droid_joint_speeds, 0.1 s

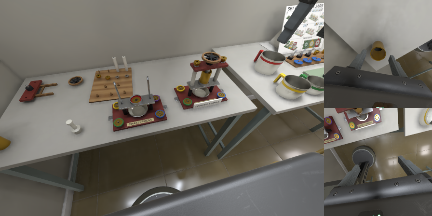R joints -1 147 20 108 -80 58 124, 357 -428 409, 0 0 -100, 0 -100 0, 110. L joints 119 57 -138 74 -72 21 -126, 511 589 85, 0 0 -100, -77 -64 0, 65. Torso joints 667. Base. Camera 124 -19 537, 61 -15 -78, -24 -97 0

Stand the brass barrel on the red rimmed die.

[0.02, 0.05, -0.05, -0.07, -0.04, 0.05, -0.11, 0.00, -0.15, 0.02, 0.13, -0.02, 0.01, -0.08, 0.00, 0.41, -0.024, 0.000, 0.000, 0.00]
